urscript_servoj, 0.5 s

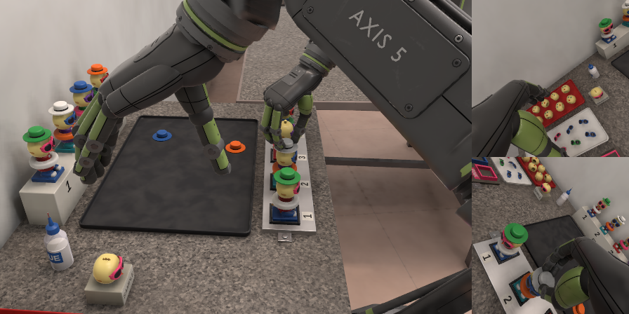R joints 97 43 -112 139 41 -63 80, 357 -71 113, 1 2 -100, 86 50 1, 18, tips 15 30 124, 24 63 125, 6 63 125, -10 43 56, -22 42 51. L joints 87 64 -60 108 72 -89 40, 498 308 302, 0 0 -100, -100 0 0, 96, tips 15 12 123, 21 -106 124, 4 -106 125, -13 -107 122, -28 -104 102. Torso joints 407. Base. Camera 398 653 530, 7 -84 -54, -100 -8 0
servoj([1.6856, 0.7559, -1.9515, 2.4293, 0.7199, -1.1033, 1.4044]) # right
rq_move(207) # right
set_thumb([0.015, 0.030, 0.124]) # right
set_index([0.024, 0.063, 0.125]) # right
set_middle([0.006, 0.063, 0.125]) # right
set_ring([-0.010, 0.043, 0.056]) # right
set_little([-0.022, 0.042, 0.051]) # right
servoj([1.5134, 1.1130, -1.0409, 1.8899, 1.2576, -1.5522, 0.6995]) # left
rq_move(0) # left
set_thumb([0.015, 0.012, 0.123]) # left
set_index([0.021, -0.106, 0.124]) # left
set_middle([0.004, -0.106, 0.125]) # left
set_ring([-0.013, -0.107, 0.122]) # left
set_little([-0.028, -0.104, 0.102]) # left
set_torso([0.407])
set_base([0.000, 0.000, 0.0000])

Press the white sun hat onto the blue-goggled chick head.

servoj([1.7047, 0.7537, -1.9588, 2.4288, 0.7319, -1.0964, 1.4070]) # right
rq_move(166) # right
set_thumb([0.015, 0.023, 0.124]) # right
set_index([0.024, 0.071, 0.125]) # right
set_middle([0.007, 0.071, 0.125]) # right
set_ring([-0.010, 0.041, 0.060]) # right
set_little([-0.022, 0.040, 0.054]) # right
servoj([1.5148, 1.1121, -1.0404, 1.8887, 1.2584, -1.5538, 0.6988]) # left
set_base([0.000, 0.000, 0.0004])
